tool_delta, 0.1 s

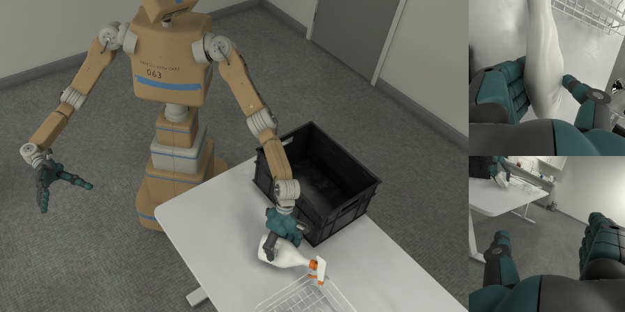R -622 1333 973, 71 7 -70, -63 -37 -68, 156, tips 0 -96 181, 43 93 184, 14 93 184, -14 93 184, -43 93 184. L 216 1388 767, -5 92 -39, -66 -32 -68, 54, tips 0 44 180, 43 -36 184, 14 -36 184, -14 -36 184, -43 -36 184. Camera 1458, 3 75 67, 100 -4 0

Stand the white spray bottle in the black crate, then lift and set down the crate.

R500500499500500500500 L501501497502500500485t500476495i500511498m500511498r500511498l500511498
